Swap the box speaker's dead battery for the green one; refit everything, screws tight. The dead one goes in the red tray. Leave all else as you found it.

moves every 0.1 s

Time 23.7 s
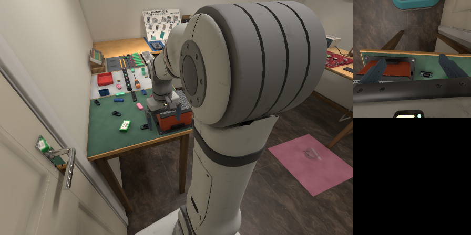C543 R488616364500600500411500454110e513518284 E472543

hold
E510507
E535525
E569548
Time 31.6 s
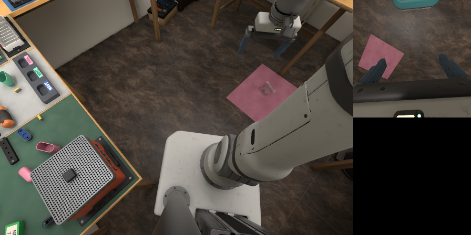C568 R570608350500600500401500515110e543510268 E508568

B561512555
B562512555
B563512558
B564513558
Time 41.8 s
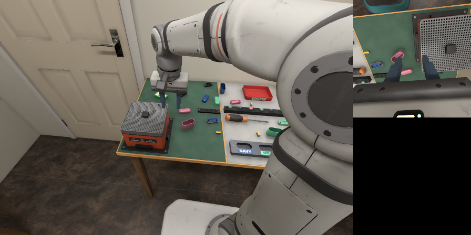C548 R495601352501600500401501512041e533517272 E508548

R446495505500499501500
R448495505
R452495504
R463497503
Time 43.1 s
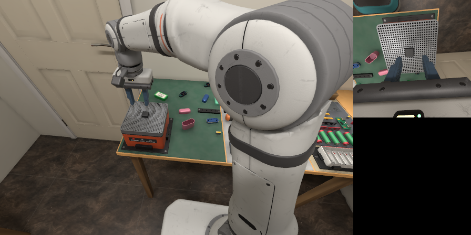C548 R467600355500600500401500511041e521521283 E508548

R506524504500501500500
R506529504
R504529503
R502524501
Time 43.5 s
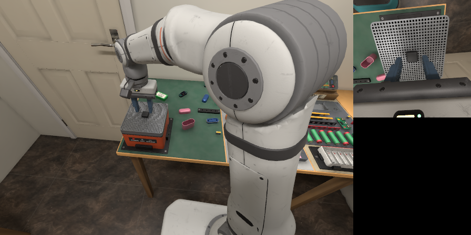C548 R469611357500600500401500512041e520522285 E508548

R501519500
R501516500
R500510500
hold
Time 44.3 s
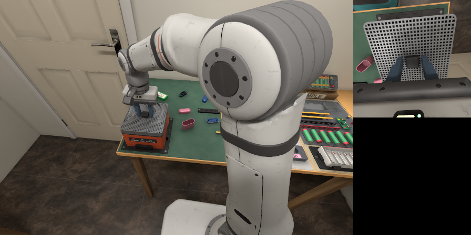C548 R469617357500600500401500512033e519522287 E508548

hold
hold
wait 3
R500497500
R500494500
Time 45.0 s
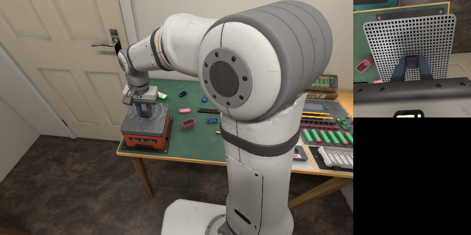C548 R469617357500600500401500512025e519522287 E508548

R500491500
R500492500
R500495500
hold
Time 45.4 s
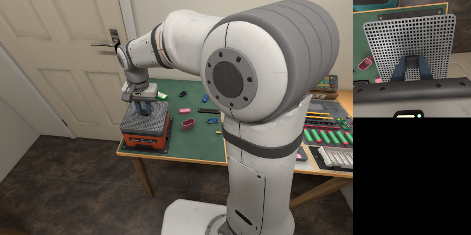C548 R469614357500600500401500512025e520522286 E508548

R500499500
R500499500
R500498500
R502491499
R507485497
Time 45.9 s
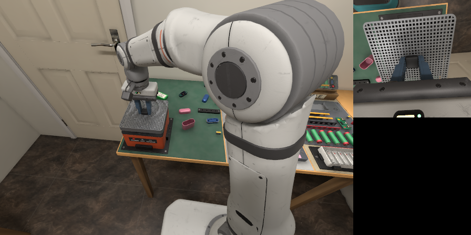C548 R470611357500600500401500512025e520522285 E508548

R521486490
R537492483
R547496479
R550498477
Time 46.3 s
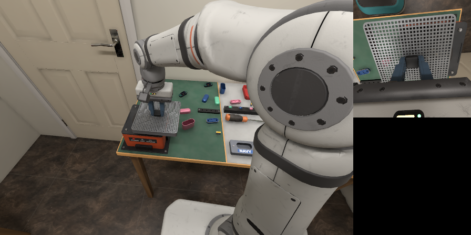C548 R483608351500600500401500512025e529518276 E508548

R550499476
R551500476
R550502477
R548508478
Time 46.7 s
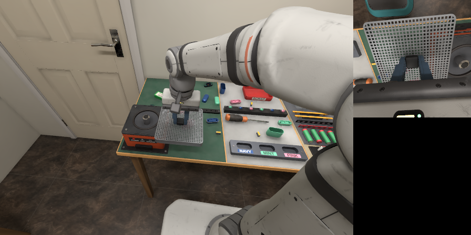C548 R506609339500600501401500512025e538516262 E508548

R537523483
R524539489
R510550496
R503552499
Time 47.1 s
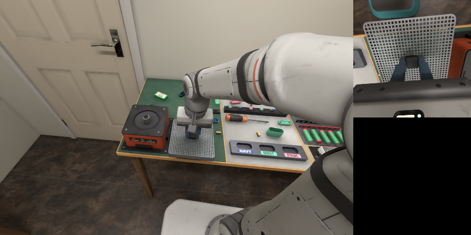C548 R514626335500600500401500512025e539516261 E508548

R501545500
R500534500
R500523500
R500515499
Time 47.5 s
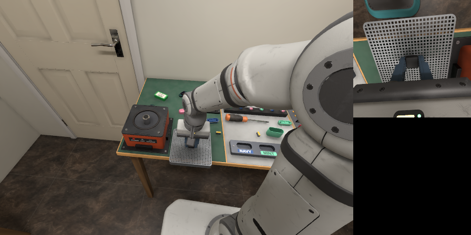C548 R514639335500600500401500512025e536517271 E508548

R500507500
hold
R500500500
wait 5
R500500500500500500517
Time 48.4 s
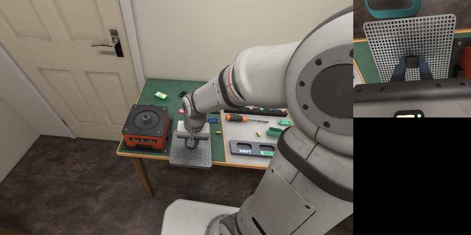C548 R514640335500600500401500512025e535517272 E508548

hold
hold
hold
R500499500
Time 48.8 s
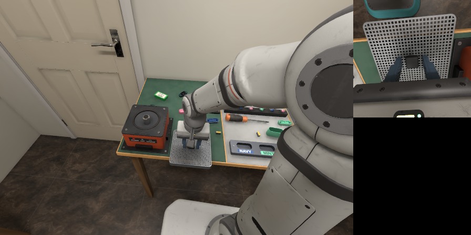C548 R514641335500600500401500512042e535517272 E508548

R500493500
R500484501
R506473505500496500500
R515467511500490500500
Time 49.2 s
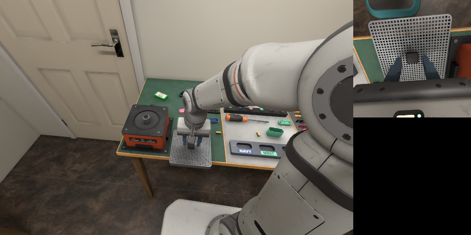C548 R515634336500600500400500510042e537516268 E508548

R528474519500480500500
R538486526500470500500
R544496531499464500500
R546499533500463500500
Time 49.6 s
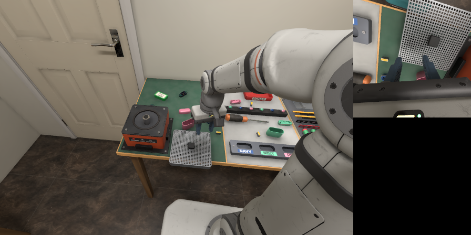C548 R527627344499600500402500478042e539516269 E508548

R547501533500463499500
R547501533501463499500
R547501534501463499500
R547500533500464499500
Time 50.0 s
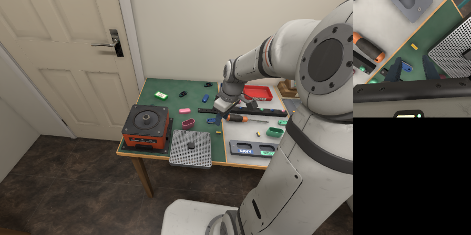C548 R549627359499600500431499427042e542518281 E508548

R546500532500465499500
R543501531500466499500
R535501525501472499500
R525501518501480500500
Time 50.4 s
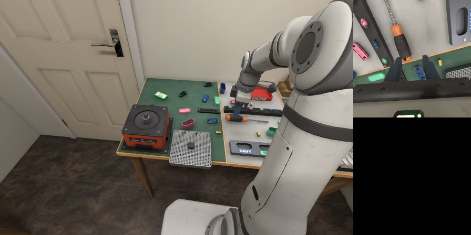C548 R566627371500600499471499404042e548522292 E508548

R513500509501490500500
R505500504500496499500
hold
hold
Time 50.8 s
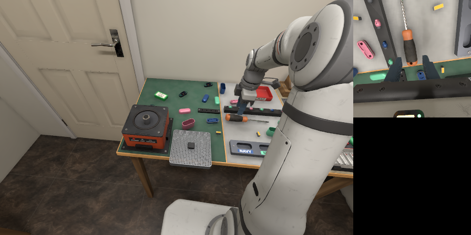C548 R570627373500600500481500402042e550523295 E508548

R498507501500499500500
R496515502501498500500
R495524504500496500500
R494527504500496500500
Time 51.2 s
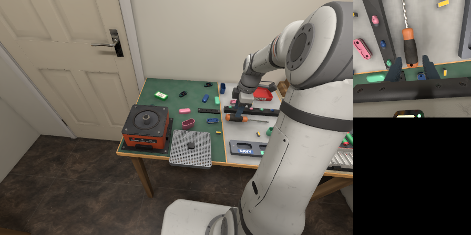C548 R569631374500600500483500401042e550525298 E508548

R496527503500497500500
R498523502
R499519500
R499515500
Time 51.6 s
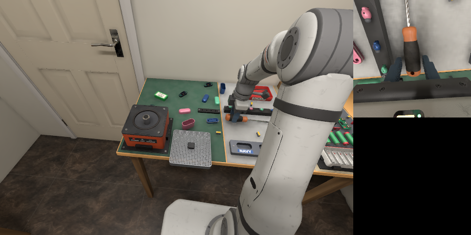C548 R567642375500600500487500401042e550527304 E508548

R500509500
R500503500
hold
R500499500500500500497
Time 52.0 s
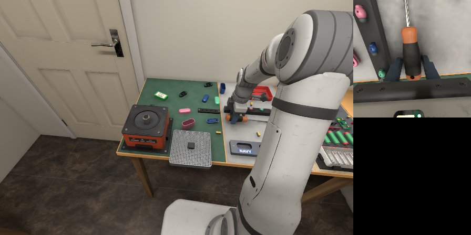C548 R567645375500600500487500401042e551528305 E508548

R500500500
hold
R500500500500500500497
hold
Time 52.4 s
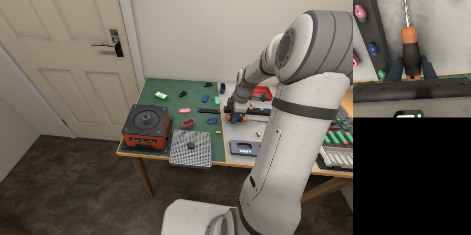C548 R567645375500600500487500401036e551528305 E508548

R500499500500500500497
hold
R500500499500500500497
R500500500
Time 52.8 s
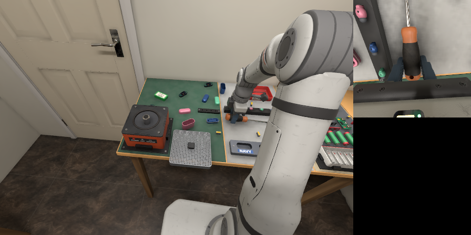C548 R567645375500600500487500401033e551528305 E508548

hold
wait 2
R500491500
R500480500
R499465500
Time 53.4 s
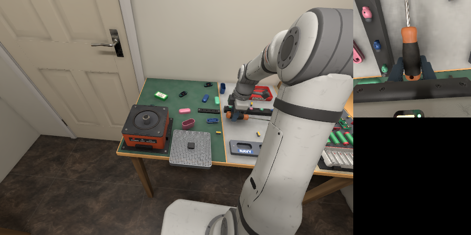C548 R567640375500600500487500401033e550527303 E508548

R495456502500501501500
R483453506501507503500
R470458511501514506500
R458469516502520509500
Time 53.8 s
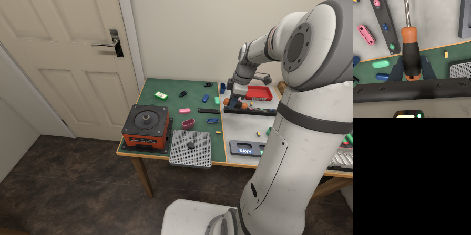C548 R559622379494600502473500404033e547523296 E508548

R450479520503523511500
R447485522504525511500
R446486522506525510500
R447486522507525509500
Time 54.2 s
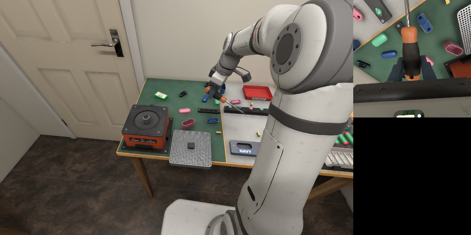C548 R537615388483598513442500419033e543523295 E508548

R448485522507525509500
R448485524508525509500
R448485524509525508500
R448485523510525507500
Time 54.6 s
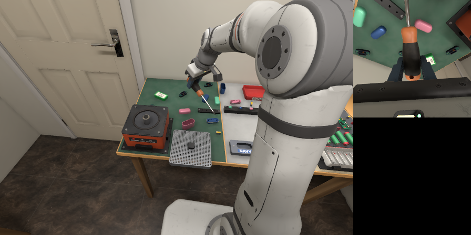C548 R515609397480593531417500445033e537522293 E508548

R449485523510526506500
R450485523511525505500
R450484523511525504500
R451484523511525503500
